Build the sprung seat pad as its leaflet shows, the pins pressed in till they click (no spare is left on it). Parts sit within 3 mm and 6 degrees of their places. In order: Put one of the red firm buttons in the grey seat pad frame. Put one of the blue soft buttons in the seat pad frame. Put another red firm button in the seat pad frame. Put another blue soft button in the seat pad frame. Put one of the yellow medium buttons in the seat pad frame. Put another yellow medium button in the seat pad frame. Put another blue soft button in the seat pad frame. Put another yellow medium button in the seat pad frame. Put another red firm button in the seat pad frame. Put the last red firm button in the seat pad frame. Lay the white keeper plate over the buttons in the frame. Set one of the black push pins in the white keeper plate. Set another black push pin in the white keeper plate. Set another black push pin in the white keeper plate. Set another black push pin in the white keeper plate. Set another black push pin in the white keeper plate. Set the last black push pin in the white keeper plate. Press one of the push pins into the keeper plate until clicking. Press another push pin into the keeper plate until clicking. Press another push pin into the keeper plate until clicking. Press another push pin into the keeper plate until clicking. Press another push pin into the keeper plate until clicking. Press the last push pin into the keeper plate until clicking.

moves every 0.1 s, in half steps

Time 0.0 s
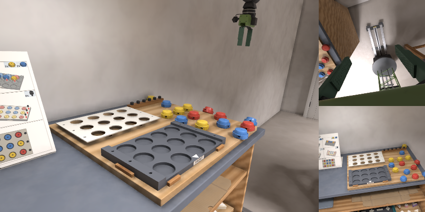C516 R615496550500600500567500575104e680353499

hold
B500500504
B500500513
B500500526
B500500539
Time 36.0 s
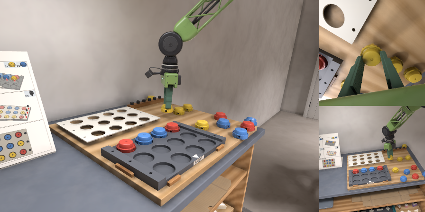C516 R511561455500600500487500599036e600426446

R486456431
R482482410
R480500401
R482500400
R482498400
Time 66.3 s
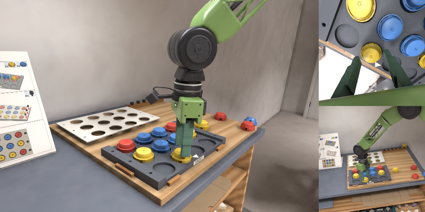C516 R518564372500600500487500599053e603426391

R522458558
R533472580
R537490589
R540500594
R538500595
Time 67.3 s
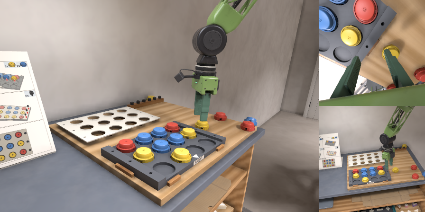C516 R538559421500600500487500599054e609405421

R535514583
R523524556
R512526528
R504520507
hold
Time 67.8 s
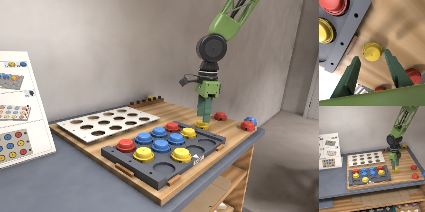C516 R543565431500600500487500599054e608406430

hold
hold
R500510500
R500520500
R497524499
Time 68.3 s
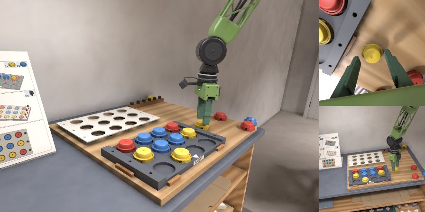C516 R543567431500600500487500599054e607408430

R500520500
R500512500
hold
R500500500
R500500500500500500474
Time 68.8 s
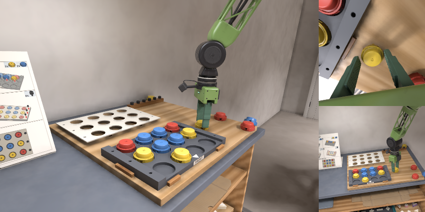C516 R543569431500600500487500599054e606410430

R500500500
hold
hold
hold
hold
R500496500
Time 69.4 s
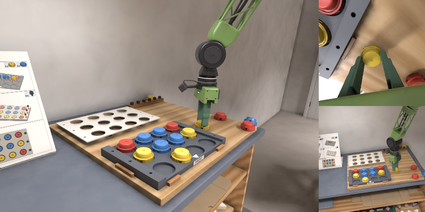C516 R543569431500600500487500599036e606410430

R500482500
R498464496
R493446477
R488440453
R479460426
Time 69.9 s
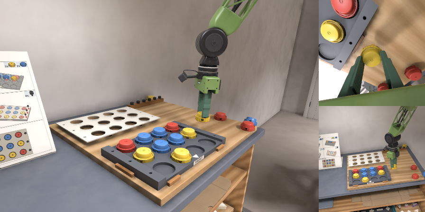C516 R541559426500600500487500599036e610403426

R471486405
R468500395
R471500396
R472500398
R470506399
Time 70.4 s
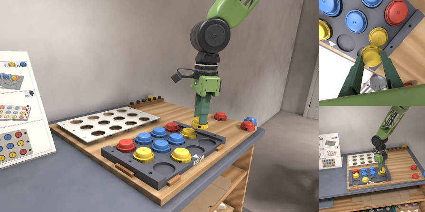C516 R533557399500600500487500599036e609407408

R473520410
R479536430
R488544461
R496538488
R500528500
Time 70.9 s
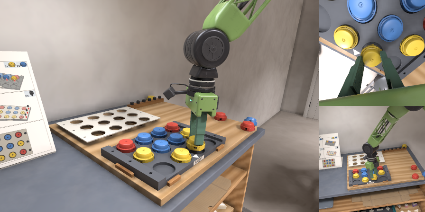C516 R529566384500600500487500599036e605417398

R500522500
R500512500
hold
hold
R500502500
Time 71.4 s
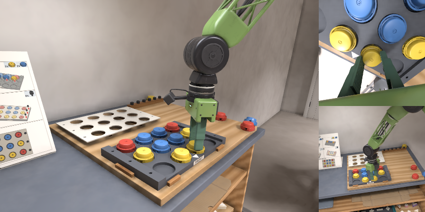C516 R529568383500600500487500599036e604419397

R500502500500500500511
hold
hold
hold
R500496500
